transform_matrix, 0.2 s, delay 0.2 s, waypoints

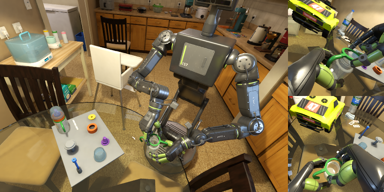R 509 35 134, -1 39 -92, 96 -25 -11, 36, tips 16 11 124, 15 79 125, 6 45 63, -10 43 56, -22 42 51. L 503 45 59, 24 -88 -42, -97 -26 0, 54, tips 16 -12 124, 21 -81 125, 4 -81 126, -13 -78 121, -28 -77 109. Base. Camera 855 182 693, -65 -42 -64, -60 80 8
right matrix: 0.273 0.962 -0.006 0.509 0.886 -0.249 0.390 0.035 0.374 -0.111 -0.921 0.134; gripper: 0.036; thumb: 0.016 0.011 0.124; index: 0.015 0.079 0.125; middle: 0.006 0.045 0.063; ring: -0.010 0.043 0.056; little: -0.022 0.042 0.051
left matrix: 0.104 -0.966 0.236 0.503 -0.407 -0.258 -0.877 0.045 0.908 -0.005 -0.420 0.059; gripper: 0.054; thumb: 0.016 -0.012 0.124; index: 0.021 -0.081 0.125; middle: 0.004 -0.081 0.126; ring: -0.013 -0.078 0.121; little: -0.028 -0.077 0.109
base: 0.000 0.000 0.000

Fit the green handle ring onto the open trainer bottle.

right matrix: 0.273 0.962 -0.008 0.509 0.888 -0.249 0.385 0.034 0.369 -0.112 -0.923 0.133; gripper: 0.021; thumb: 0.016 0.025 0.123; index: 0.016 0.066 0.124; middle: 0.006 0.044 0.063; little: -0.021 0.041 0.052
left matrix: 0.103 -0.969 0.223 0.503 -0.414 -0.246 -0.877 0.045 0.904 -0.002 -0.427 0.055; gripper: 0.040; thumb: 0.014 -0.026 0.123; index: 0.021 -0.073 0.124; middle: 0.004 -0.076 0.124; ring: -0.013 -0.076 0.121; little: -0.027 -0.078 0.109
